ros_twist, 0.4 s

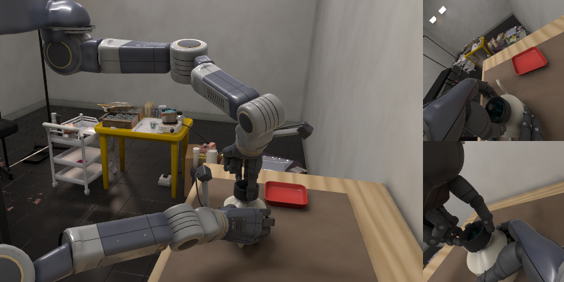R 554 92 924, -4 91 -42, 100 4 0, 93, tips 15 -7 124, 21 101 125, 4 100 127, -12 98 123, -28 96 107. L 552 100 988, 0 0 -100, 30 -95 0, 53, tips 16 -12 125, 24 -80 125, 6 -80 125, -10 -43 56, -22 -42 51. Base. Camera 579 -670 1388, -14 92 -36, 99 16 5

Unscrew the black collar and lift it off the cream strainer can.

right_twist: {linear: {x: 0.000, y: 0.000, z: 0.000}, angular: {x: 0.00, y: 0.00, z: 0.00}}
right_gripper: {position: 0.078}
right_thumb: {thumb_x: 0.000, thumb_y: 0.000, thumb_z: 0.000}
right_index: {index_x: 0.000, index_y: 0.000, index_z: 0.000}
right_middle: {middle_x: 0.000, middle_y: 0.000, middle_z: 0.000}
right_ring: {ring_x: 0.000, ring_y: 0.000, ring_z: 0.000}
right_little: {little_x: 0.000, little_y: 0.000, little_z: 0.000}
left_twist: {linear: {x: 0.003, y: 0.002, z: 0.001}, angular: {x: 0.01, y: 0.00, z: -1.36}}
left_gripper: {position: 0.068}
left_thumb: {thumb_x: -0.001, thumb_y: 0.025, thumb_z: 0.000}
left_index: {index_x: 0.000, index_y: -0.023, index_z: 0.000}
left_middle: {middle_x: 0.000, middle_y: -0.023, middle_z: 0.001}
left_ring: {ring_x: 0.000, ring_y: 0.006, ring_z: 0.008}
left_little: {little_x: -0.001, little_y: 0.002, little_z: 0.009}
cmd_vel: {linear: {x: 0.000, y: 0.000}, angular: {z: 0.000}}
